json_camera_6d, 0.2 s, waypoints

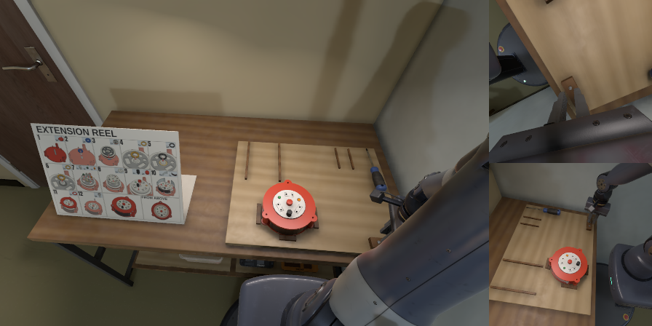R 387 198 645, -1 62 79, 26 -76 60, 17. Base. Camera 1511, 0 -62 -78
{"arm": {"position": [0.387, 0.198, 0.645], "rotation": [-0.967, -0.207, 0.151, 0.256, -0.759, 0.599], "gripper": 0.017}, "base": [0.000, 0.000, 0.000]}

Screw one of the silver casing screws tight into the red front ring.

{"arm": {"position": [0.389, 0.206, 0.654], "rotation": [-0.967, -0.204, 0.154, 0.255, -0.758, 0.600], "gripper": 0.017}, "base": [0.000, 0.000, 0.000]}
